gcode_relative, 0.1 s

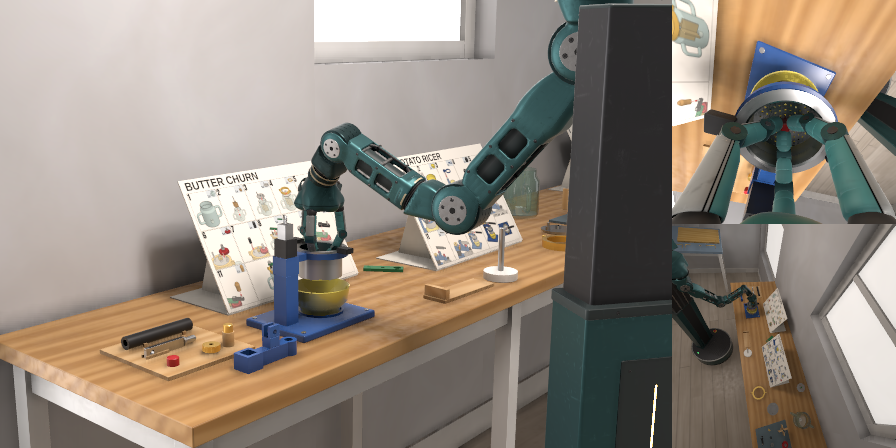R 448 363 136, 0 0 -100, -90 -43 0, 7, tips 0 -11 152, 12 7 152, -10 6 152. Base. Camera -1232 725 567, 95 -22 -21, -23 -97 0

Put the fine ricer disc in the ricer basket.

G91 G1 X-0.4 Y0.1 Z1.3 A0.0 B0.0 C0.0 S0.0
M100 (thumb) -0.5 -5.5 2.5
M100 (index) 7.0 5.0 4.0
M100 (middle) -6.5 3.0 3.5
